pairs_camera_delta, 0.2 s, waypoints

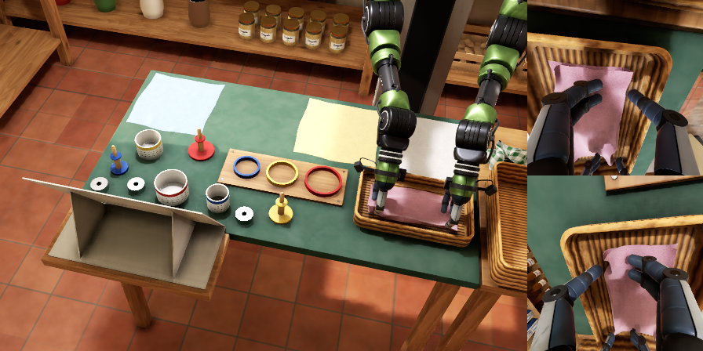R 311 76 1441, -3 72 70, 22 -67 70, 35, tips 0 -27 145, 12 25 147, -12 25 147. L 493 109 1416, -4 72 70, -22 67 -70, 35, tips 0 27 146, 12 -25 146, -12 -25 147. Base. Camera 1187, 1 -65 -76

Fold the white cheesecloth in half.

R: position x=+0 y=+2 z=-2 rotation rx=+0.2 ry=+0.0 rz=+0.0 grip=+1 thumb thumb_x=+0 thumb_y=+0 thumb_z=+0 index index_x=+0 index_y=+1 index_z=+0 middle middle_x=+0 middle_y=+0 middle_z=+0 | L: position x=-1 y=+2 z=-2 grip=-1 thumb thumb_x=+0 thumb_y=+0 thumb_z=+0 index index_x=+0 index_y=+0 index_z=+0 middle middle_x=+0 middle_y=+0 middle_z=+0 | base forward=+0 left=+0 turn_left=+0.0
